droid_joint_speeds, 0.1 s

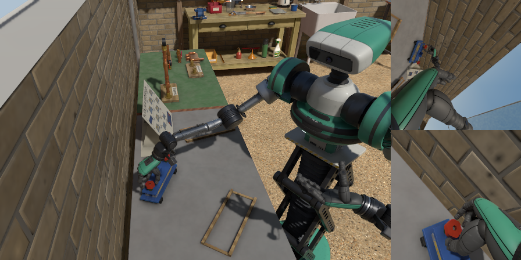R joints 45 25 -18 57 21 -61 15, 654 -365 103, 0 -1 -100, 97 -23 0, 29, tips 15 16 124, 15 77 125, 6 44 74, -10 40 66, -21 39 59. L joints -9 32 20 123 130 -55 92, 394 209 448, 8 -64 77, -62 57 54, 96, tips 15 12 123, 21 -106 124, 4 -106 125, -13 -107 122, -28 -104 102. Torso joints 384. Base. Camera 1022 481 1028, -48 -66 -58, -80 60 -2

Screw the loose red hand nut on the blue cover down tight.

[0.01, 0.01, 0.01, -0.02, 0.07, -0.01, -0.08, 0.70, 0.000, 0.000, 0.000, 0.000, 0.000, 0.000, 0.000, 0.000, 0.000, 0.000, 0.000, 0.000, 0.000, 0.000, 0.000, 0.00, 0.00, 0.00, 0.00, 0.00, 0.00, 0.00, 0.00, 0.000, 0.000, 0.000, 0.000, 0.000, 0.000, 0.000, 0.000, 0.000, 0.000, 0.000, 0.000, 0.000, 0.000, 0.000, 0.000, 0.000, 0.000, 0.00]
